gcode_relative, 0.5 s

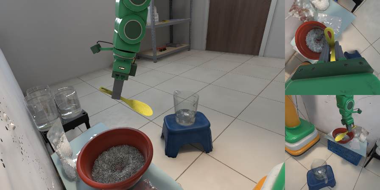R 648 138 443, 20 27 -94, 81 -59 0, 19. Camera 211 368 677, 70 -55 -46, -65 -75 -10

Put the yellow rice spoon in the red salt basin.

G91 G1 X7.6 Y97.0 Z-8.0 A3.5 B3.4 C-9.3 S0.0
